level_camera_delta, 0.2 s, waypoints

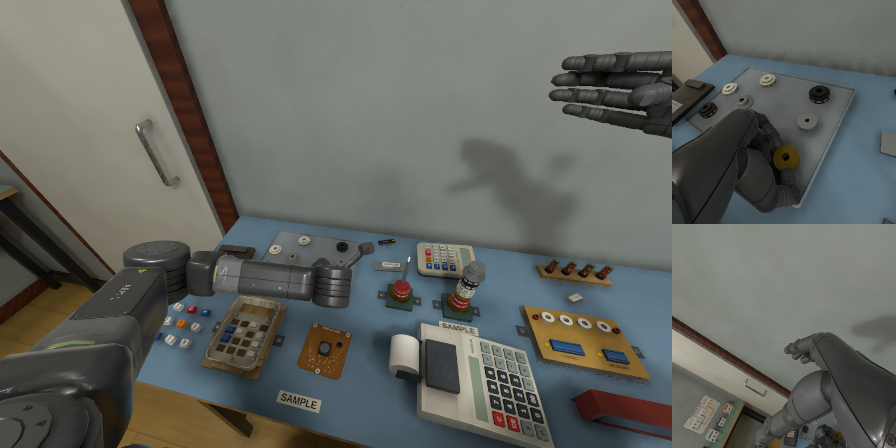R 263 63 283, -99 3 17, 17 1 99, 96, tips 15 -12 123, 21 106 124, 4 106 125, -13 107 122, -28 104 102. L -13 562 412, 29 93 23, 62 0 -78, 17, tips 17 -24 107, 17 -67 108, 6 -44 64, -9 -41 57, -21 -40 52. Camera 568, -1 65 76, 100 2 0

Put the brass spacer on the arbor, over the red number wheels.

R500500500500500500500 L502489500500500500485t500494498i501508497m500499499r499497499l500499499
